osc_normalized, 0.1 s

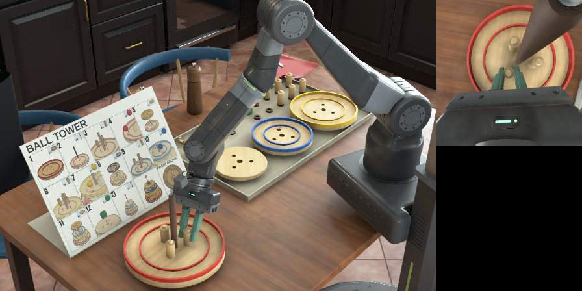R 117 567 54, -27 37 -89, 81 58 0, 21. Base. Camera -1066 1063 1152, 75 -37 -55, -44 -90 -1

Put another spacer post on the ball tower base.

[0.000, 0.000, 0.000, 0.000, 0.000, 0.000, 0.44, 0.000, 0.000, 0.000]
